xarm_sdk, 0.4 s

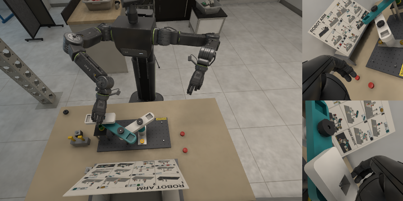R 648 -54 236, 15 -39 -91, 96 27 5, 51, tips 13 8 104, 17 72 105, 3 70 105, -10 61 102, -23 64 92. L 403 419 288, 0 0 -100, -96 27 0, 50, tips 13 -8 105, 20 -71 105, 6 -71 105, -8 -34 55, -18 -32 50. Base. Camera 953 312 899, -57 -14 -81, -19 98 -3
right.set_servo_cartesian([648.1, -54.0, 236.3, 177.0, 24.5, 104.4])
right.set_gripper_position(536)
right.move_thumb(12.7, 7.7, 104.4)
right.move_index(17.3, 72.4, 105.0)
right.move_middle(3.4, 69.8, 104.9)
right.move_ring(-10.3, 61.4, 101.9)
right.move_little(-23.4, 64.4, 91.8)
left.set_servo_cartesian([402.9, 419.0, 288.1, 179.8, 0.0, -105.6])
left.set_gripper_position(532)
left.move_thumb(13.0, -7.8, 104.6)
left.move_index(19.9, -70.8, 105.5)
left.move_middle(5.6, -71.0, 105.3)
left.move_ring(-8.4, -34.0, 55.0)
left.move_little(-18.4, -32.5, 49.9)
base.move(0.0, 0.0, 0.0)

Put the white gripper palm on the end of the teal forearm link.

right.set_servo_cartesian([648.3, -54.7, 232.5, 177.5, 23.6, 104.6])
right.set_gripper_position(377)
right.move_thumb(14.7, 34.7, 99.7)
right.move_index(16.8, 55.2, 103.2)
right.move_middle(3.4, 61.6, 103.8)
right.move_ring(-10.3, 63.4, 101.9)
right.move_little(-22.8, 64.4, 91.8)
left.set_servo_cartesian([402.8, 419.1, 288.1, 179.8, 0.0, -105.6])
left.move_thumb(13.3, -7.8, 104.6)
left.move_index(19.9, -71.2, 105.5)
left.move_ring(-8.4, -34.1, 55.1)
left.move_little(-18.2, -32.5, 49.9)
base.move(0.0, -0.1, 0.0)
